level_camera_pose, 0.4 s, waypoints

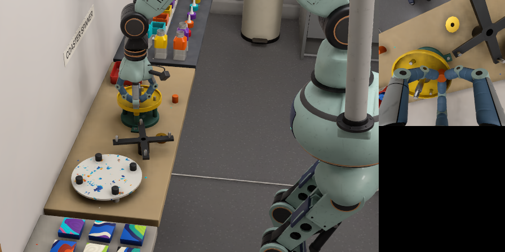R -128 961 1475, -1 100 0, -84 -1 -55, 13, tips 0 -15 132, 13 7 132, -12 7 132. Base. Camera 1840, 1 57 82, 100 -2 0
R468740619499600500416499445013t500500500i500500500m500500500 B500500500

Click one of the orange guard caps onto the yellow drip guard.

R468745619499600500416499445000t500518487i475486475m524486477
